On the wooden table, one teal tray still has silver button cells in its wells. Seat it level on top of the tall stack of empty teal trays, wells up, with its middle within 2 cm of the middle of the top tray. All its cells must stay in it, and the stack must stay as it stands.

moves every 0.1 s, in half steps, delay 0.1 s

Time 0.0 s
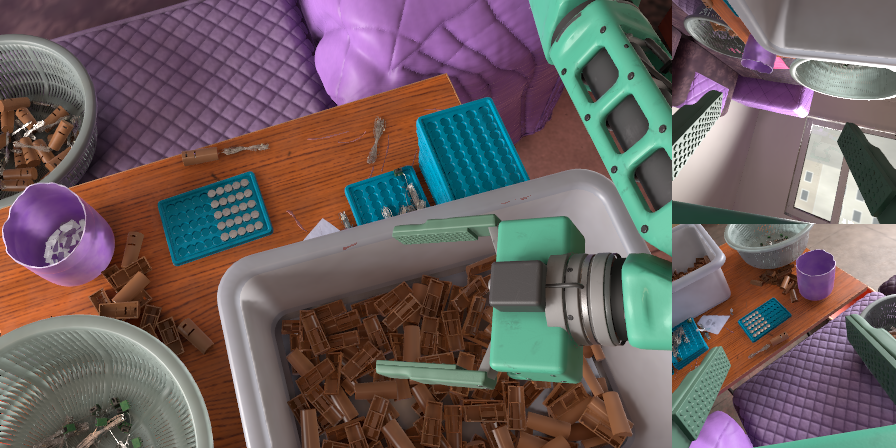C569 R444630397484554417401496516104e539615489 L509629282417553515484503401104e549608365

hold
R500496500 L500496500
R500486500e500484500 L500486500e500484500
R500470500e500468500 L500470500e500468500
R500456500e500456500 L500456500e500456500
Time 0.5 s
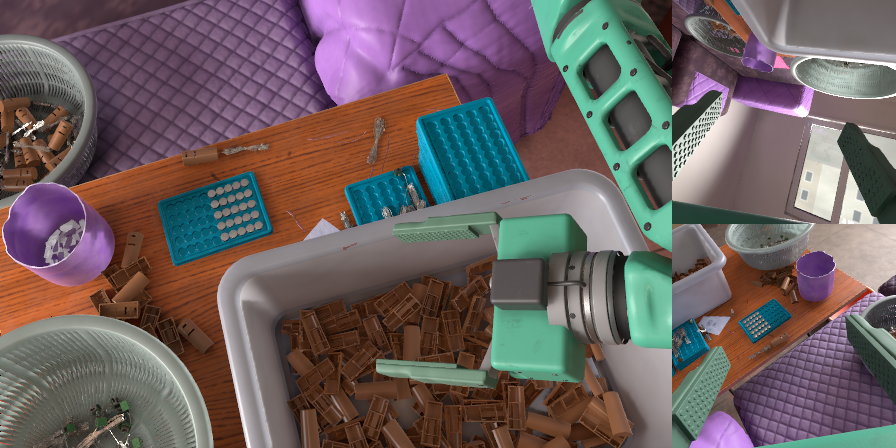C569 R444628397484554417401496516104e538614489 L509626282417553515484503401104e549607365

R500446500e498454500 L500446500e500452500
R500442500e498452498 L500442500e500450498
R500450500e500452500 L500448500e500452500
R500454500e500454500 L500454500e500452500
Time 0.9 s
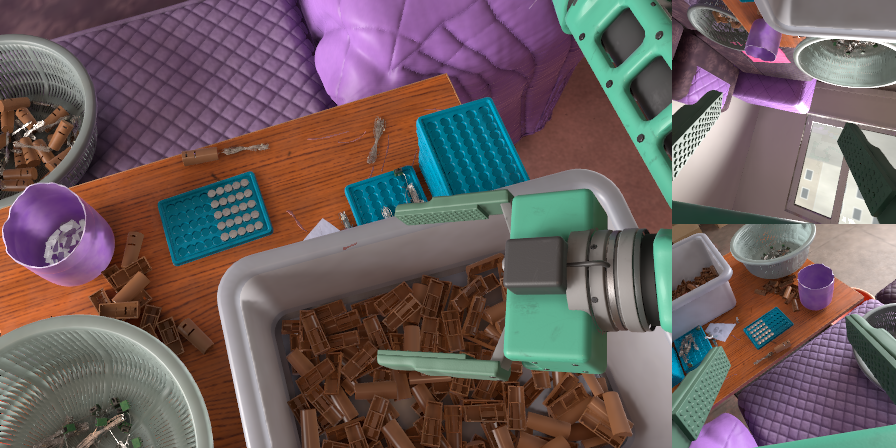C569 R444617397484554417401496516104e538605489 L509616282417553515484503401104e549597365

R500454500e500454500 L500454500e500454500
R500452500e500454500 L500454500e500454500
R500454500e500454500 L500454500e500454500
R500456500e500454500 L500456500e500454500
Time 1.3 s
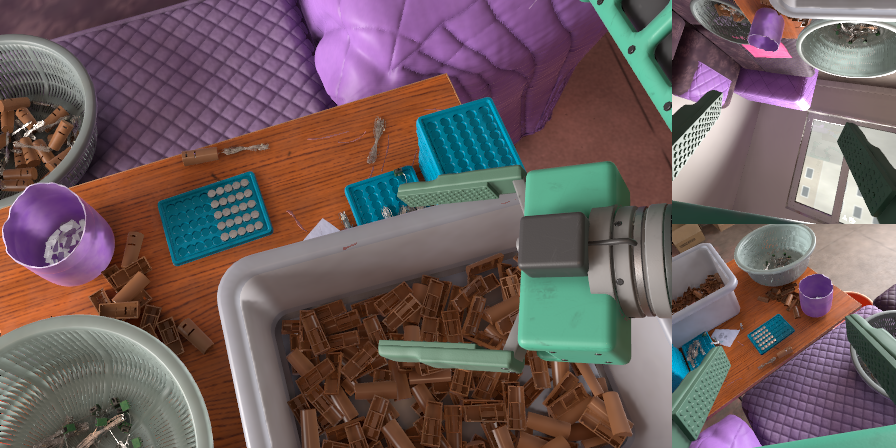C569 R444607397484554417401496516104e538596489 L509606282417553515484503401104e549588365

R500460500e500454500 L500460500e500456500
R500470500e502456502 L500470500e500460500
R500484500 L500484500
hold
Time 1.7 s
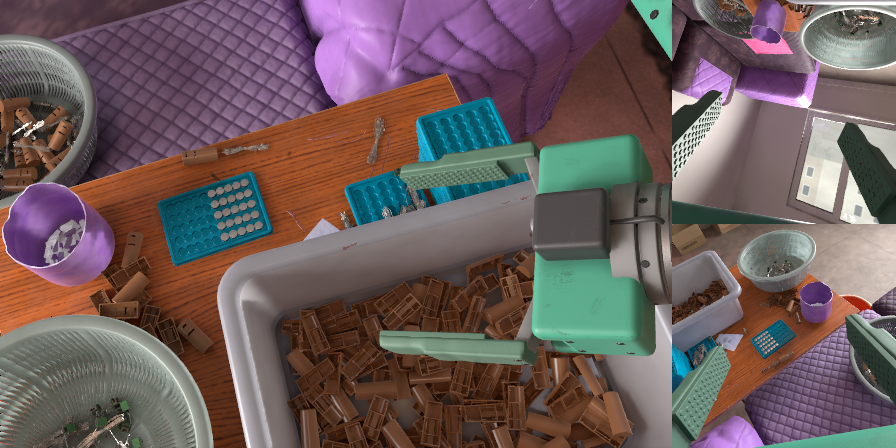C569 R444600397484554417401496516104e538586489 L509599282417553515484503401104e549579365

hold
R500498500
hold
hold
L494504511494506499500
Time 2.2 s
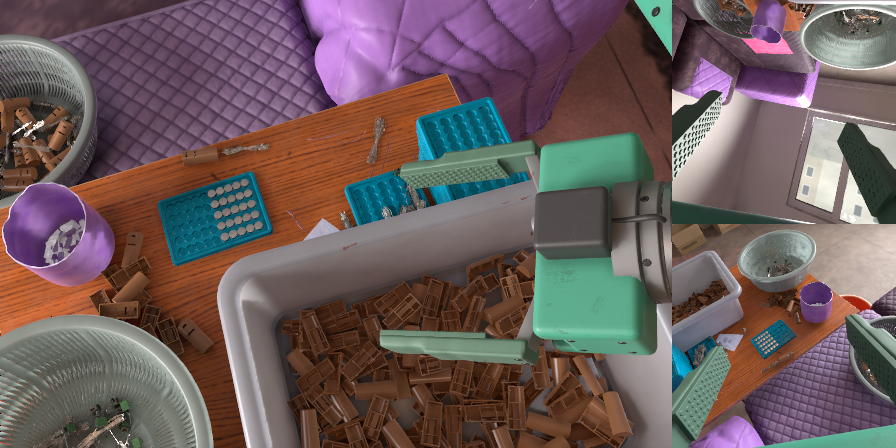C569 R444600397484554417401496516104e539585489 L509599282417553515484503401104e549578365

L486508523488514500500
L479514534482522499500
L475518541477528498500
L473520545475530498500
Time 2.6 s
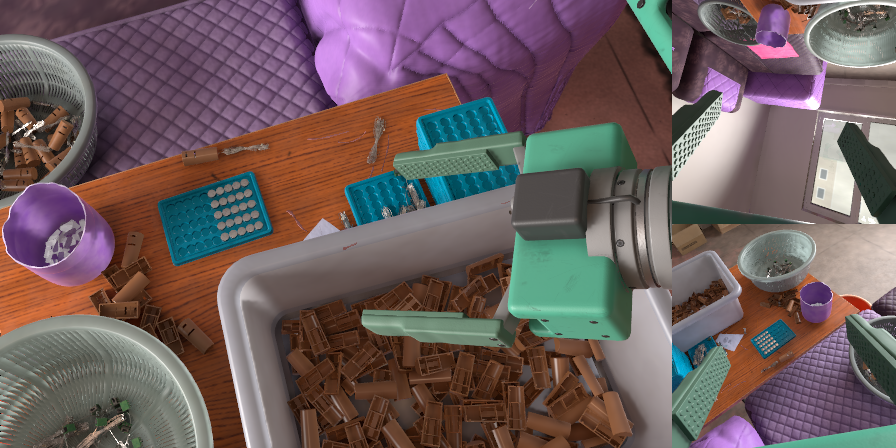C569 R444600397484554417401496516104e539585489 L507600286418555518476495403104e548578368

L473522545473530498500
L473526545473530498500
L473528543473530498500
L475528541473530498500
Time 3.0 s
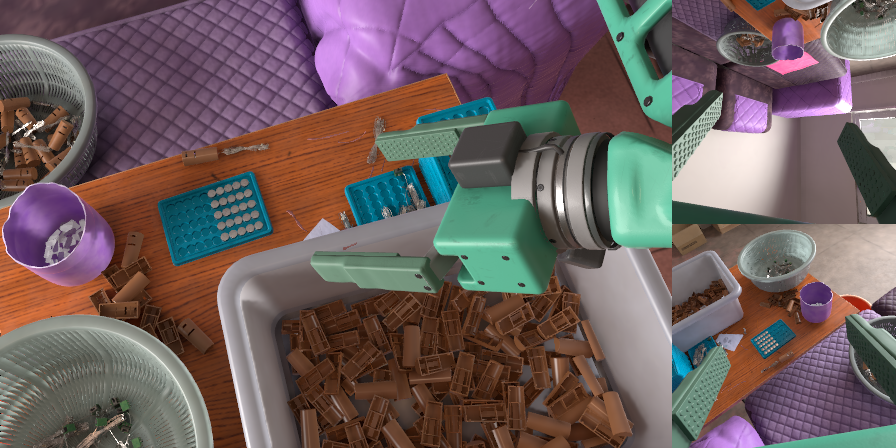C569 R444600397484554417401496516104e539585489 L501605295424560524456479413104e549580374

L476530541473530498500
L476532541475528498500
L476532541475528498500
L476534539475530498500
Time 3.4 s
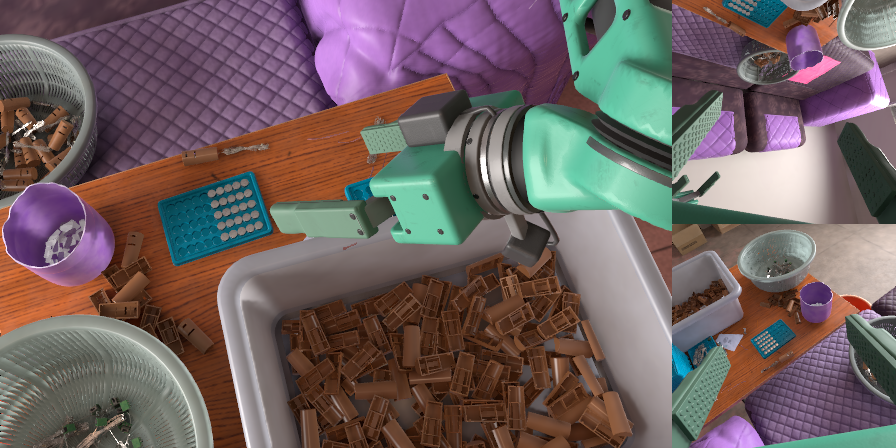C569 R444600397484554417401496516104e539585489 L496611303430566527439464429104e550582379

L478536536473530498500
L480536536473530498500
L480536536475530498500
L479540534475530498500
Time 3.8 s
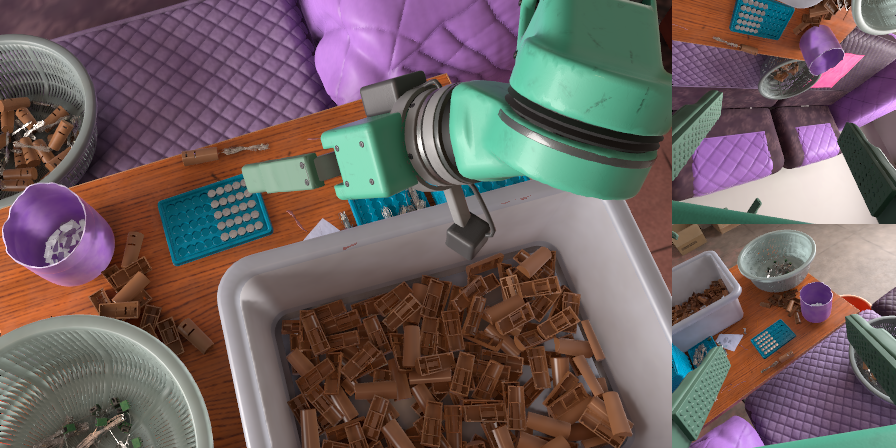C569 R444600397484554417401496516104e539585489 L491618311437572528426454451104e554585384

L479540532474528500500
L481540532474528500500
L483542531473530498500
L482544527473530498500
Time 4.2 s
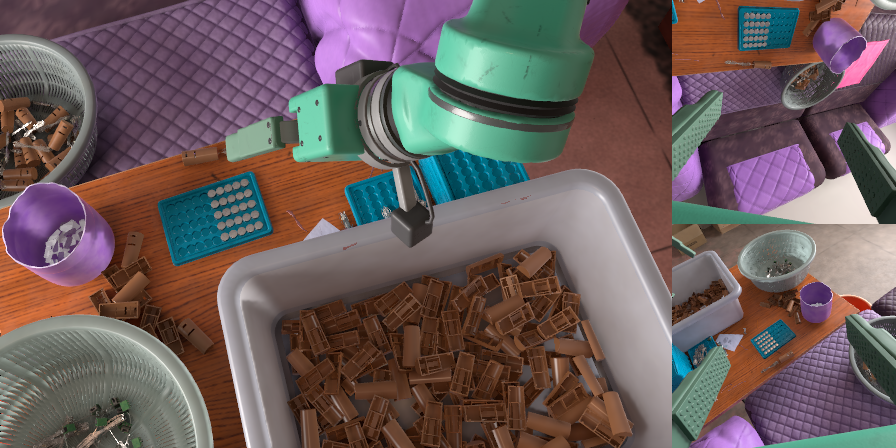C569 R444600397484554417401496516104e538585489 L487627318443578527418448477104e558586388

L482544525473530498500
L482544525473528498500
L484546525473528498500
L486548525473528498500
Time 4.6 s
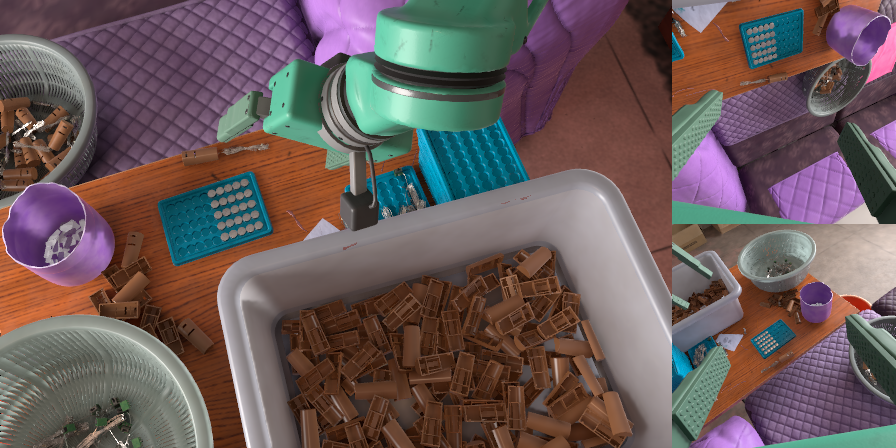C569 R444600397484554417401496516104e539585489 L483636323450583523415448505104e564587389

L486548523475528498500
L485548521475530498500
L485548519473530498500
L487548518473528498500
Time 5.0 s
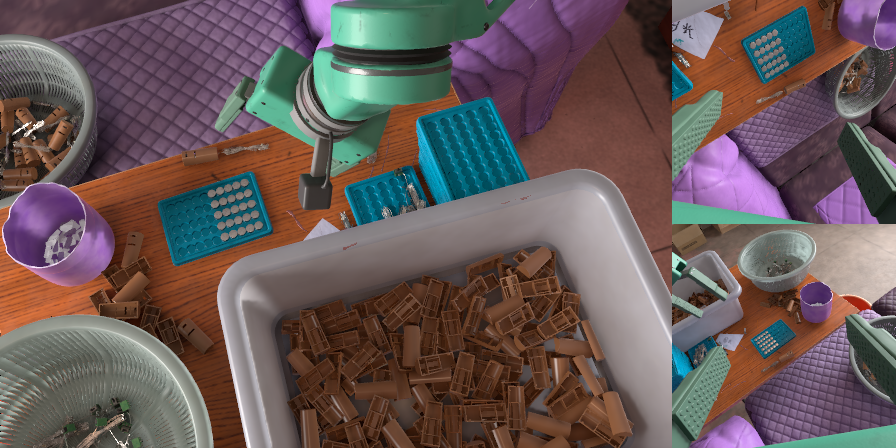C569 R444600397484554417401496516104e539585489 L480646328456588517418453532104e570587389

L487550520473528498500
L489550518473530498500
L488550514474530500500
L488550512476528500500
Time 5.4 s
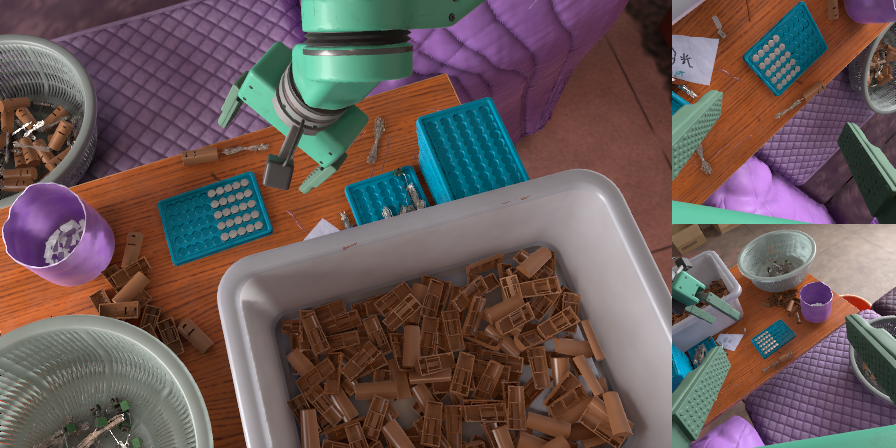C569 R444600397484554417401496516104e539585489 L477656332460591509427462557104e575588386

L490552512473528498500
L490552512473530498500
L490552512473530498500
L490552510473530498500
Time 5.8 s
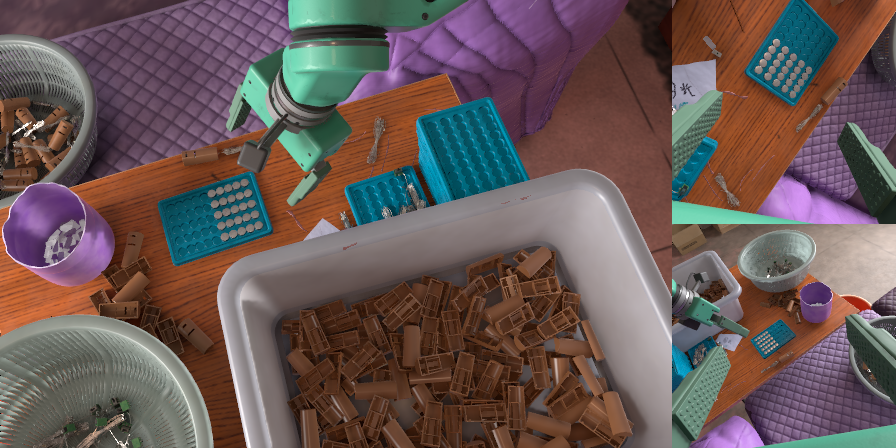C569 R444600397484554417401496516104e539585489 L475667334462593500440475576104e578589382

L491550510475528498500
L493548507476526500500
L493544507478524500500
L495536505482520499500
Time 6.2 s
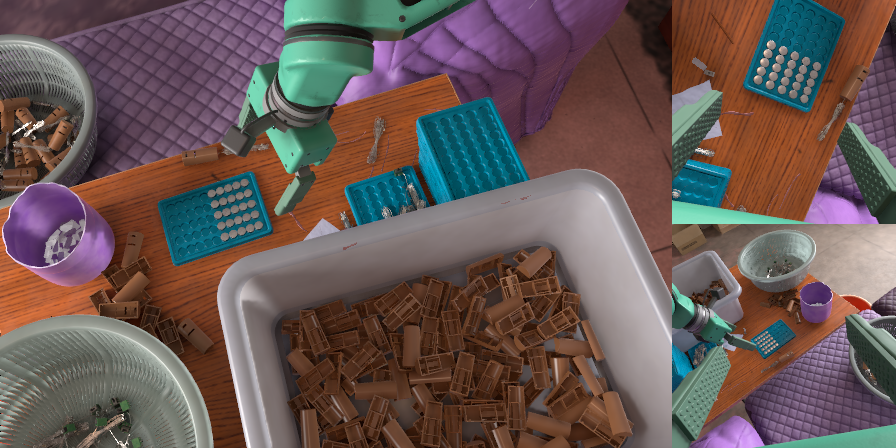C569 R444600397484554417401496516104e539585489 L473677336462592491457491590104e579590378

L496524503488514500500
L498512500
L500504502498502500500
hold
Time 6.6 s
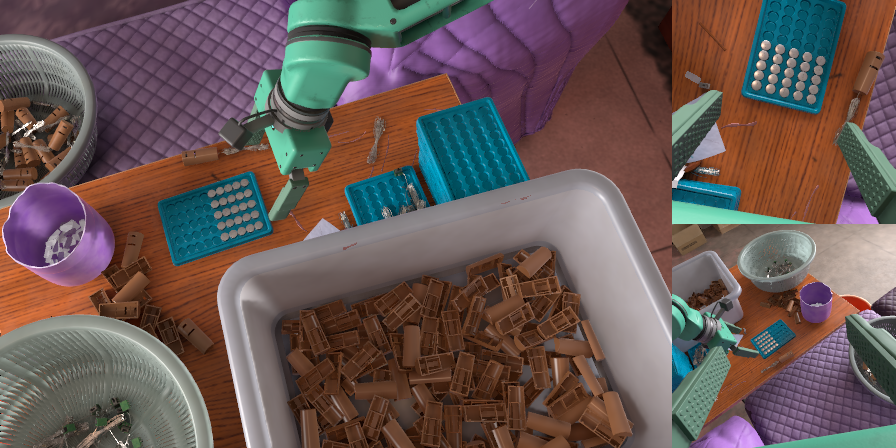C569 R444600397484554417401496516104e539585489 L472683337462591487467500594104e579591376

hold
hold
L481510493498500498500
L458522489495500497500
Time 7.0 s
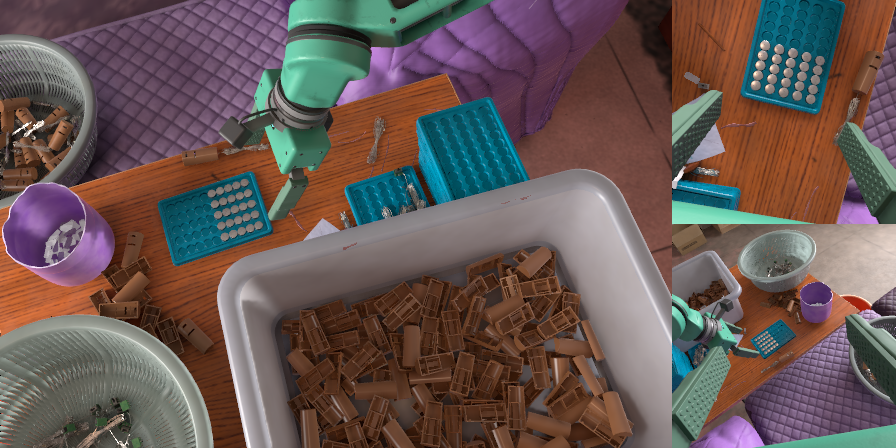C569 R444600397484554417401496516104e539585489 L472683337461591486467500595104e580591375

L436538484493500497500
L435546485491500497500
L451546488491500497500
L468538493493500497500
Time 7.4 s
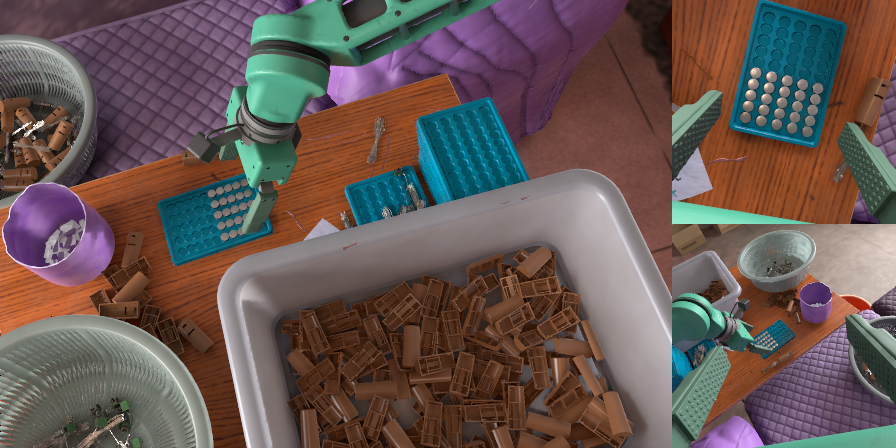C569 R444600397484554417401496516104e539585489 L461690334463591482468505594104e568595370

L487532496
L497524496
L505516491
L506508487502500502500
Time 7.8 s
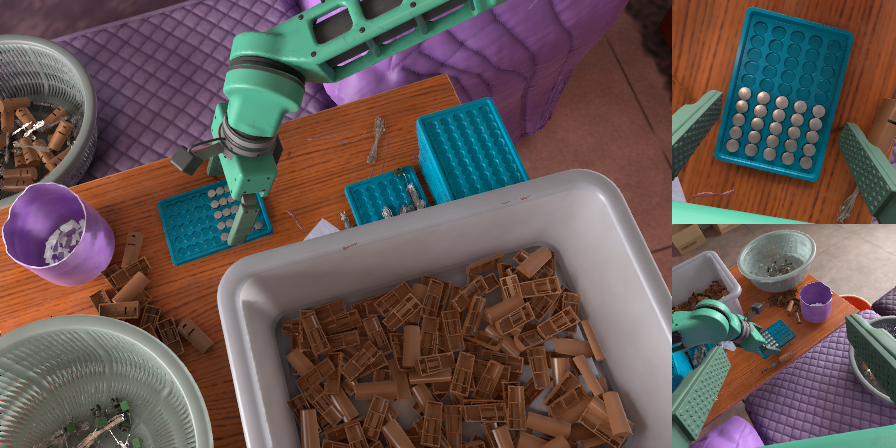C569 R444600397484554417401496516104e539585489 L457697333465591480468508594104e562597368

L504504489507500503500
L503504493509502503500
L502506498509500503500
L500504500509500505500
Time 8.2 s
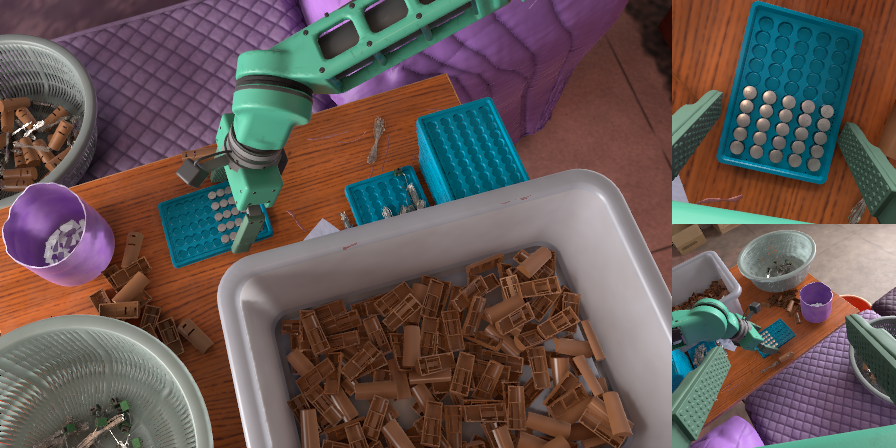C569 R444600397484554417401496516104e539585489 L458698331463591483468505595104e561597369

L498502500507500503500
hold
hold
L500500500500500500491
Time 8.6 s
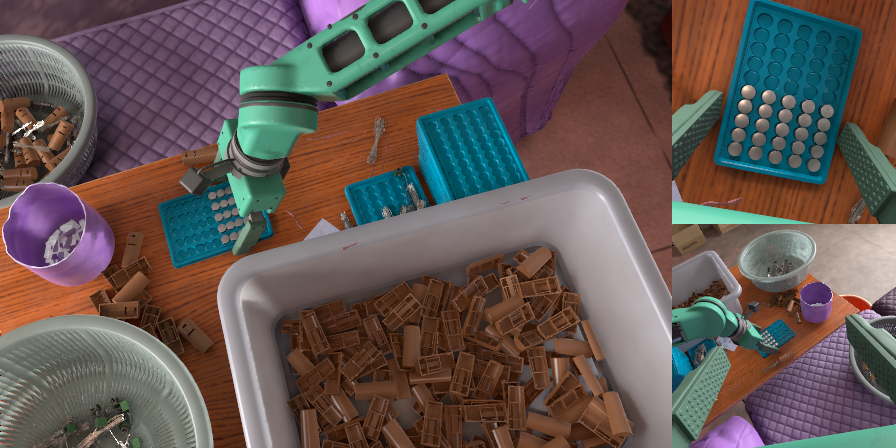C569 R444600397484554417401496516104e539585489 L458699331462591487468500595104e561597369

hold
hold
hold
hold
hold
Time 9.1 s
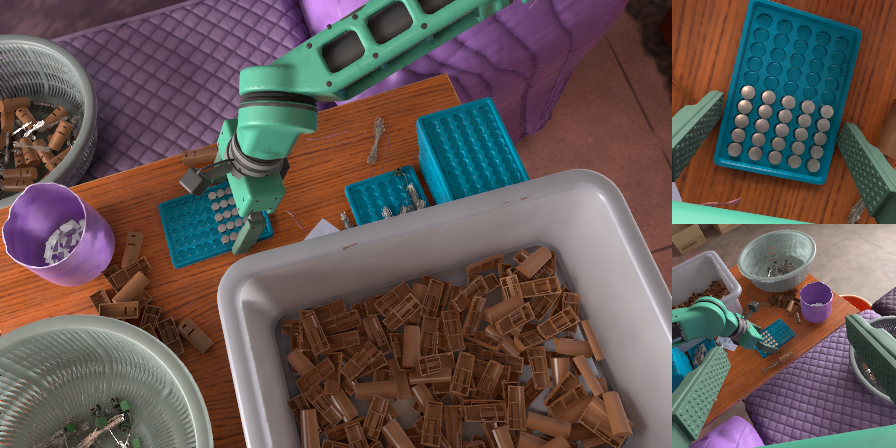C569 R444600397484554417401496516104e539585489 L458699331462591487468500595101e561597369

hold
L500500498500500500494
hold
hold
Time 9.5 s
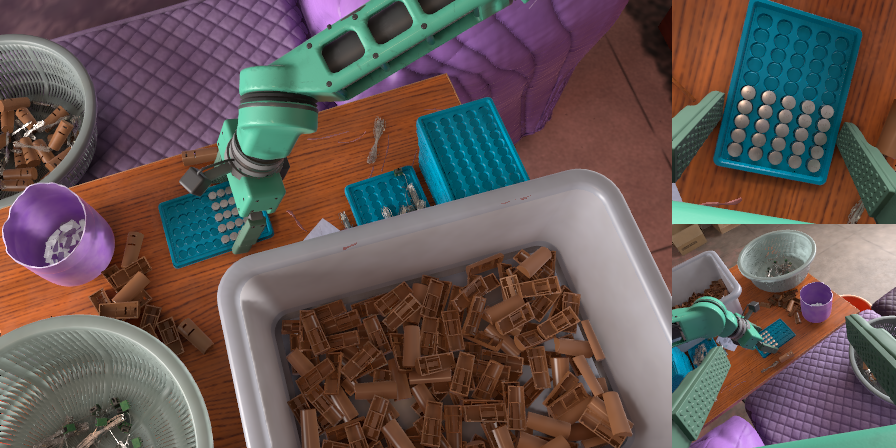C569 R444600397484554417401496516104e539585489 L458699331462591487468500595100e561597369

hold
L500480502
L502460502500496500500
L505436503500490500500
